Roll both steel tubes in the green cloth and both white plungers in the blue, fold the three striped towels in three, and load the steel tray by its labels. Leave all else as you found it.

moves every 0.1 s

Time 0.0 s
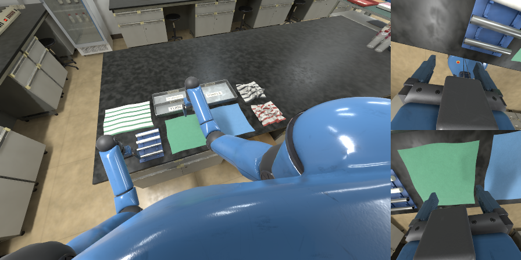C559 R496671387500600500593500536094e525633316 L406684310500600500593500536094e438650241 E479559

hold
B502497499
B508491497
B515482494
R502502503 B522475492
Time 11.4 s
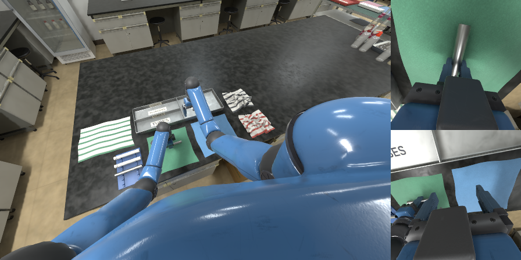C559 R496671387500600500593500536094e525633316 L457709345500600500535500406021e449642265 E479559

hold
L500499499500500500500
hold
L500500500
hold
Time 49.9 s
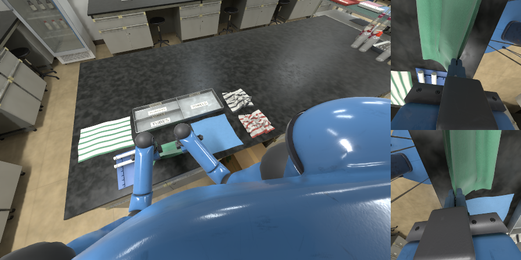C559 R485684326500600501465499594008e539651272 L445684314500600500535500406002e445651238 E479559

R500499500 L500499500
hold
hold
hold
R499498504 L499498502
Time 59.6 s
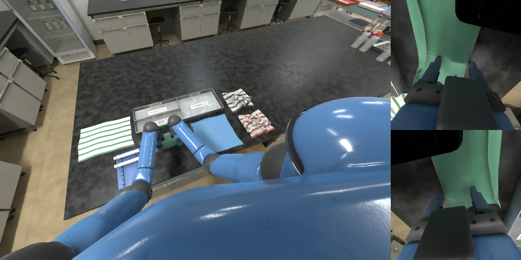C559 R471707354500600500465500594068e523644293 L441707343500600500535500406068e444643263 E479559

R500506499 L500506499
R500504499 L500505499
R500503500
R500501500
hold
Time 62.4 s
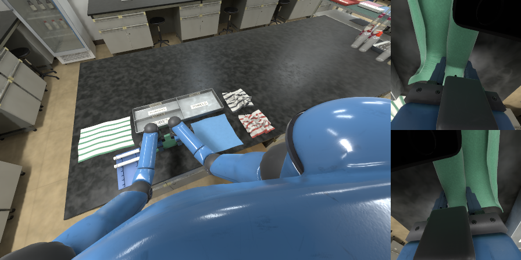C559 R471709354500600500465500594046e522644293 L441709342500600500535500406046e444644263 E479559

R500495499 L500495500
R500491499 L500491499
R501488498 L501488498
R501485497 L501486497
R501484497 L501484497
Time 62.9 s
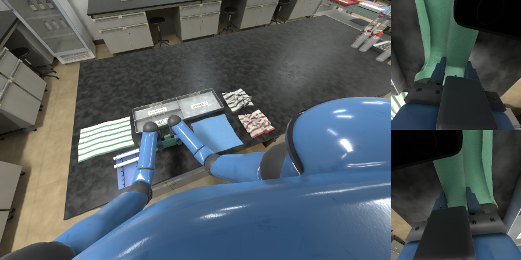C559 R471704353500600500465500594046e523644292 L441704342500600500535500406046e444644262 E479559

R502484497 L501483497
R502482495 L502481495
R502480494 L502481494
R503481493 L502481493
R503482494 L503482493
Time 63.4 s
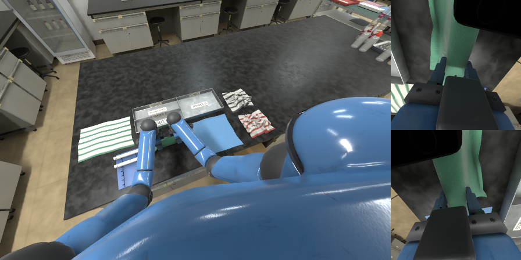C559 R472694350499600500465500594046e524645290 L442694339500600500535500406046e444645260 E479559

R502484495 L502484495500500500500
R501486496 L501486496
R501488497 L501488497
R501489497 L501489497
R501491498 L501491498
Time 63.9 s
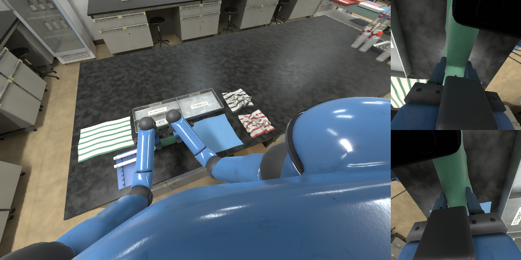C559 R473687348500600500465500594046e525645289 L443687337500600500535500406046e444645259 E479559

R501493499 L501493498
hold
R500498500
hold
hold
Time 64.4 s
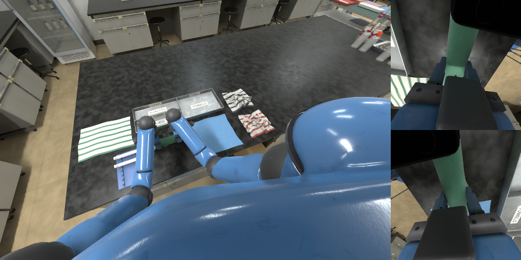C559 R473685348500600500465500594046e525645289 L443685336500600500535500406046e444645259 E479559

L500499500
hold
hold
hold
hold
R499503502 L499502502
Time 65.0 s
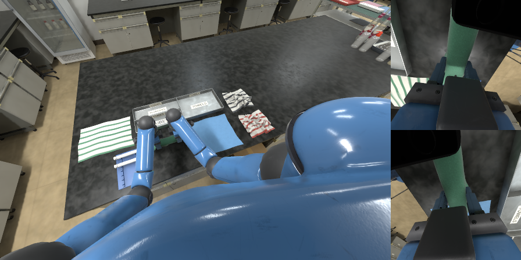C559 R473685348500600500465500594046e524645289 L443685337500600500535500406046e444645259 E479559

R498505504 L498505505
R497507507 L497507507
R497508508 L497508508
R497509509 L497509509
R497509509 L497510509
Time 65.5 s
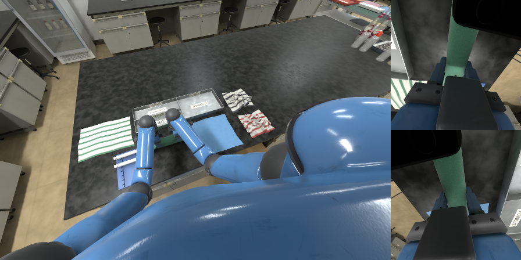C559 R472690352500600500465500594046e523644292 L441690341500600499535500406046e444644262 E479559

R496509510 L496509510
R496509510 L496509510
R496510511 L496509511
R496510512 L496510511
R496509512 L496510512
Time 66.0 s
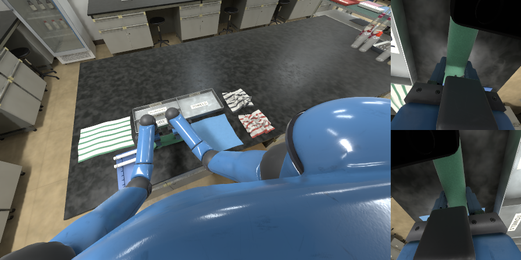C559 R470696358500600500465500594046e520642296 L439696347500600500535500406046e443642267 E479559

R495509512 L495510512
R495510512501500500500 L495509511
R496510511 L496509511
R496509512 L496510512
R495510512 L495510513
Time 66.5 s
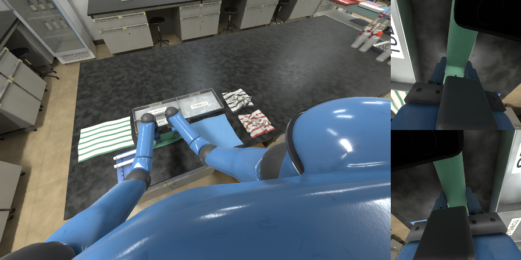C559 R467702365500600500465500594046e517638302 L436702354500600500535500406046e442638274 E479559

R495510512 L495510512
R496509511 L496509511
R497508509 L497508510
R497507508 L497507508
R497506507 L497506507
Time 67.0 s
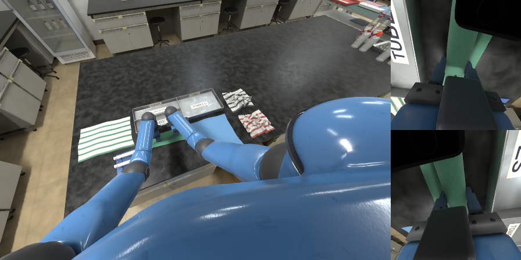C559 R465707370500600500465500594046e513634307 L434707359500600499535500406046e441633281 E479559

R498505506 L497505506
R498504505 L498504505
R499503504 L499503503
L500501502
R500500500
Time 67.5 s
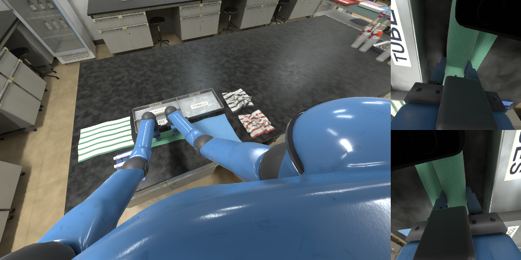C559 R464709373500600500465500594046e511631310 L434709361500600500535500406046e440630284 E479559

hold
hold
R500499500500500500490 L500500499500500500490
R500499500500500500490 L500500500500500500490
R500499500500500500490 L500499500500500500490
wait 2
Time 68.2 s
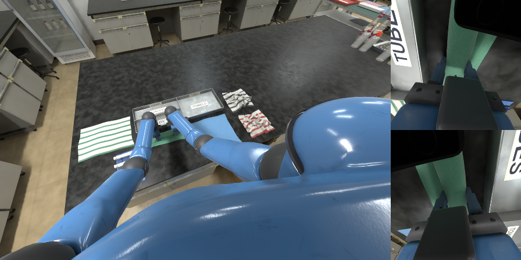C559 R464708373500600500465500594046e511631310 L434708362500600500534500406045e440630284 E479559

L500501499500499500490
R500501500500500500510
hold
L500501500500500500510
R499499500
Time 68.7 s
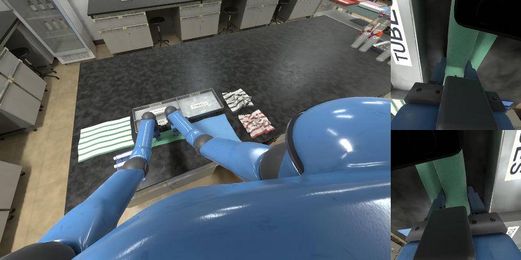C559 R464709373500600500465500594055e511631311 L434708362499600500535501406045e440630284 E479559

hold
R500499500500500500490
L500500499499500499497
L500499500
L500499500500500500500
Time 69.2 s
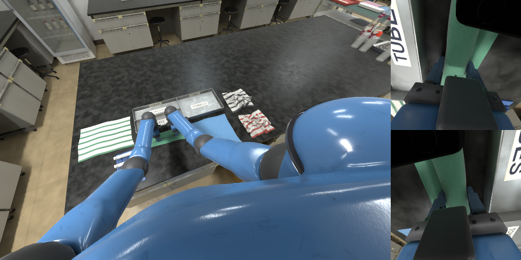C559 R464709373500600500465500594047e511631310 L434708361500600500535499406055e440630284 E479559

hold
hold
hold
R500500500500500500515 L500500500500500500515
hold
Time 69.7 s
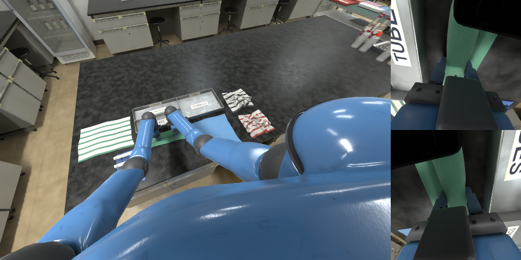C559 R464709373500600500465500594046e511631311 L434708361500600500535500406046e440630284 E479559

hold
hold
hold
hold
R500499500 L500499500
R500496500 L500497500
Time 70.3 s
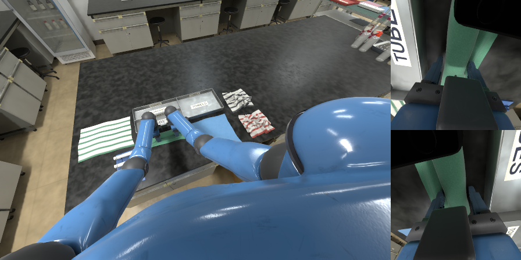C559 R464708373500600500465500594061e511631311 L434708361500600500535500406061e440630284 E479559

R500493499500500500503 L500494499500500500503
R501488498 L499488498
R501483498 L499483498
R501481498 L499481498
R500482499 L498482497
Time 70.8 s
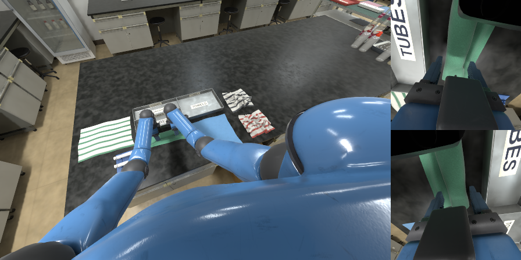C559 R464701372500600500465500594064e512633309 L433701361500600500535500406064e440632282 E479559

R500487499500501500500 L497485497
R499492499500502500503 L495488496
R498495499500505500500 L492491492
R497496500500509500504 L488492488500500500497
R496497499500512500500 L484493485
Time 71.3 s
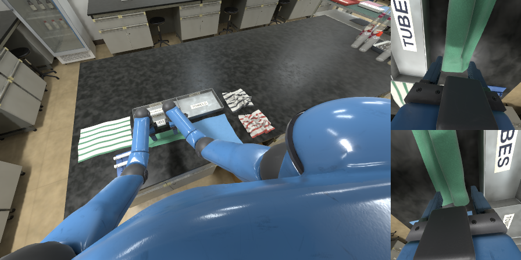C559 R464697372500600500473500596071e512633308 L429695357500600500535500406064e439635278 E479559

R494497498500515500503 L482493482
R493497499500517500500 L480494480
R493497499500519500504 L479495479
R493498499500519500500 L479495480500500500495
R493499498500519500503 L481496481500500500494
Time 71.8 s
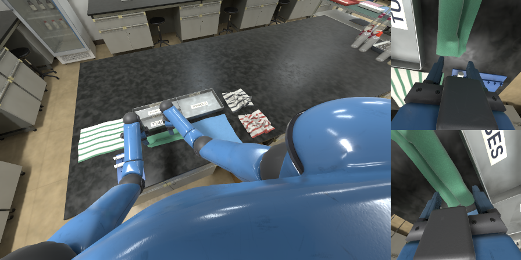C559 R460696371500600500505500600078e510632309 L418692347500600500535500406056e436640269 E479559

R494499498500518500500 L483497482
R494499499500517500500 L485497483
R494499500500516500500 L488498484
R494500500500516500505 L489498485499500500497
R494501500500516500500 L490499486
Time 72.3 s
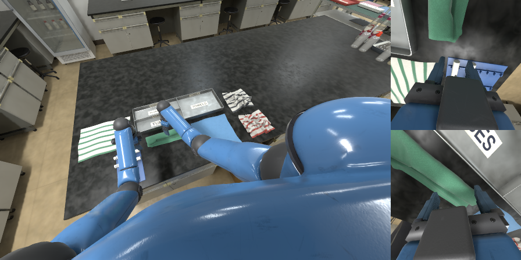C559 R456695371500600500537500593086e508630310 L410691338500600500535500406052e434643262 E479559

R493501500500517500503 L490499487
R493501500500517500500 L491499486
R493501500500517500500 L491498486
R493501500500516500500 L491498487
R493501500500516500504 L492499487500500501497
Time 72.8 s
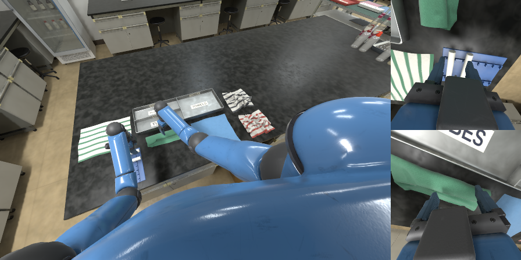C559 R453696371500600500565500576089e505627311 L405690330500600500535500406052e433645257 E479559

R494502501501515500500 L492499488
R495503501500514500500 L493499488500500500500
R495502500500513501500 L494500489
R495501500500512501500 L494500490
R496503500500511500500 L495499490
